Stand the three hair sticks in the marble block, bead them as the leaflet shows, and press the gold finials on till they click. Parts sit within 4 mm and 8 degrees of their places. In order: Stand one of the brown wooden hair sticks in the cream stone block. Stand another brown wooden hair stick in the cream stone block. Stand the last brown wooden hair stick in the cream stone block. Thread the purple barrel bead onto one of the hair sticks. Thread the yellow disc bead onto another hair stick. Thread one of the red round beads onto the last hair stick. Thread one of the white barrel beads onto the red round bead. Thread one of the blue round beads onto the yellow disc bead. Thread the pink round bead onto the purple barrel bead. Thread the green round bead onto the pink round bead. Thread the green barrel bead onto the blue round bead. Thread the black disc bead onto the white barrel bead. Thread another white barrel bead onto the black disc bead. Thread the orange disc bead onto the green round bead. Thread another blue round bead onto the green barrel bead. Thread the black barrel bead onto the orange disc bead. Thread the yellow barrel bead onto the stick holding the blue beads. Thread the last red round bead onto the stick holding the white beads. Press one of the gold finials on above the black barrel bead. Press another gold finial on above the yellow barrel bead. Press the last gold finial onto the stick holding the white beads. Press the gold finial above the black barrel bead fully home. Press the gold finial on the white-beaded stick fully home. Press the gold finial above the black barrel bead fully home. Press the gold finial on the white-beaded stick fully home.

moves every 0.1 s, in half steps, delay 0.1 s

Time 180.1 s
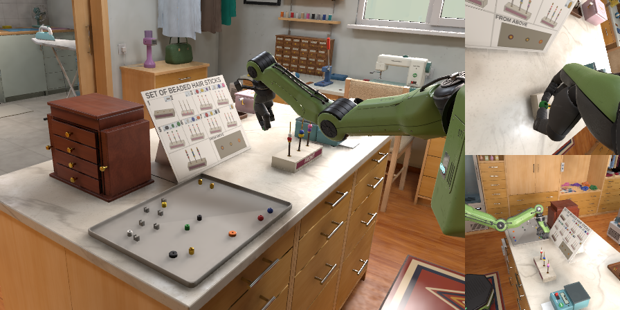C521 R539597569528593475498527596003t518534606i519559608m506544564r490541558e579569511

R581476576517532508500
R581478576517532508500
R581478576518532510500
R582480574520530511500t500501500i500495498m500501500r500501499
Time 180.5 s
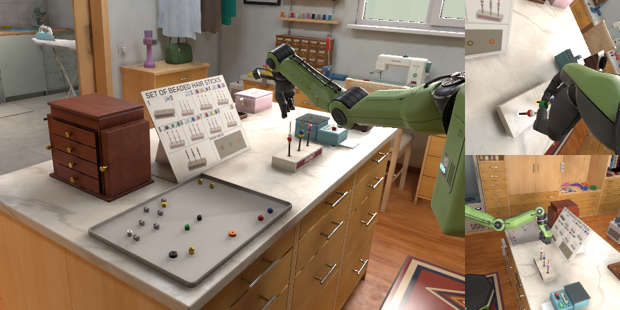C521 R555592586517597480519516597003t518534606i519559608m506544564r490541558e587563517

R584482572520530511500
R583490570520530511500
R578498565520528511500
R562508553518524510500
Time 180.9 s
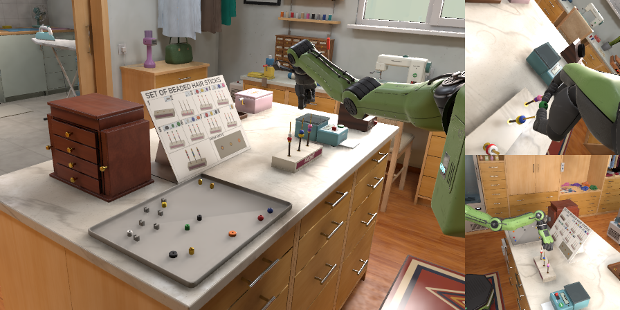C521 R572589602506599492539506592004t518533607i518558608m506545564r490542557e596558520

R543518538515518507500
R524518522509510504500
R508512508
hold
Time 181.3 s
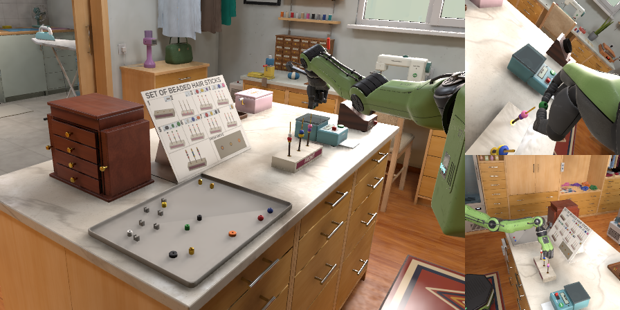C521 R580591610500600499549500587004t518533607i518558608m506545564r490542557e598557521

hold
hold
hold
R497508503500496500500
R494516507500494500500
